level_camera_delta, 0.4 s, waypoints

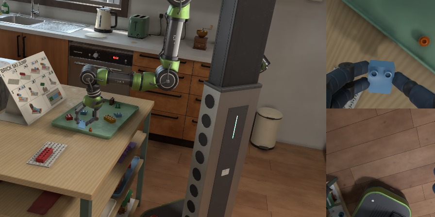R 609 716 2171, 3 100 7, 92 0 -39, 126, tips 0 -75 146, 12 74 147, -12 74 147. L -294 728 1521, -38 92 -2, 90 38 23, 25, tips 0 22 145, 12 -21 146, -12 -21 147. Base. Camera 814, 4 38 93, 99 -12 0

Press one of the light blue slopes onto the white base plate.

R500500500500500500500 L476500464531414504485t500479491i500518493m500520493 B500500500
